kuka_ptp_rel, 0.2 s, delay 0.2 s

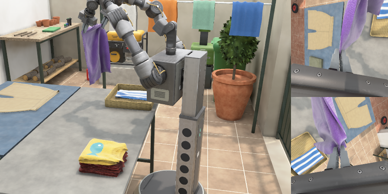R joints 149 4 -124 56 -73 48 55, 613 -123 574, 48 15 -87, 88 -5 47, 6. L joints 149 2 -124 55 -72 49 59, 611 107 573, 47 -16 -87, -88 -9 -46, 4. Torso joints 687. Base. Camera -582 1795 923, 38 -85 -37, -91 -41 1

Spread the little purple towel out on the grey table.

R: PTP_REL {A1 0.32, A2 -0.22, A3 0.14, A4 -0.09, A5 -0.20, A6 -0.11, A7 0.27}
R: GRIP(4.5)
L: PTP_REL {A1 0.28, A2 0.11, A3 -0.30, A4 -0.13, A5 -0.08, A6 0.34, A7 -0.51}
L: GRIP(0.0)
